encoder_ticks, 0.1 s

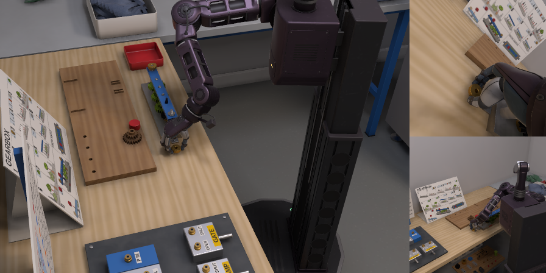R joints 86 -1 -124 107 -145 70 -65, 407 118 12, 1 0 -100, 96 28 0, 24, tips 13 19 104, 20 55 105, 5 56 105, -8 34 55, -18 33 49. Torso joints 706. Base. Camera 362 1374 1131, -3 -76 -65, -100 1 3
3029,2039,637,3266,397,2844,1304,24,13,19,104,20,55,105,5,56,105,-8,34,55,-18,33,49,706,0,0,2048

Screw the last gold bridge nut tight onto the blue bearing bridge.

3034,2041,640,3271,402,2845,1303,8,13,32,101,19,50,104,5,49,103,-8,34,53,-18,33,48,706,0,0,2048
